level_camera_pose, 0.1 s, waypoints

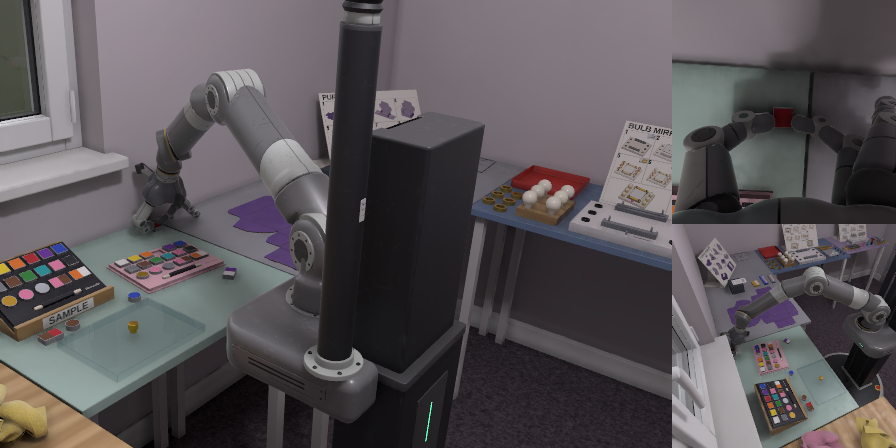R -442 742 1685, -26 92 28, 57 -9 82, 19, tips 0 -23 158, 30 118 162, 0 19 160, -30 121 160. Base. Camera 756, 3 39 92, 100 -7 0
R390686671474592528557491582019t500500500i500500500m500500500r500500500 B500500500

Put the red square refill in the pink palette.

R390686671474592528557491582016t500501500i500501498m500499499r500499500
